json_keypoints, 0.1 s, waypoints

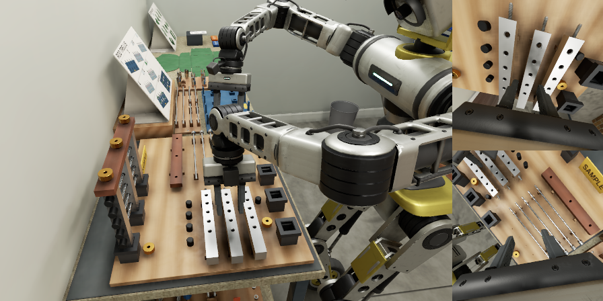R 443 -161 1020, 9 29 -95, 90 -44 -5, 55. L 473 112 927, 0 26 -96, -100 0 0, 38. Base. Camera 538 584 1419, -10 -82 -57, -99 12 -1
{"right": {"points": [431.9, -195.4, 1134.6, 409.0, -144.4, 1021.9, 476.5, -177.5, 1018.4]}, "left": {"points": [472.8, 80.0, 1042.5, 444.1, 111.7, 926.7, 502.2, 111.8, 926.9]}, "base": [0.0, 0.0, 0.000]}

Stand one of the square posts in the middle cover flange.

{"right": {"points": [432.0, -195.0, 1134.4, 409.1, -144.1, 1021.7, 476.5, -177.2, 1018.2]}, "left": {"points": [472.4, 81.7, 1020.7, 444.0, 112.7, 904.6, 502.2, 113.0, 905.1]}}
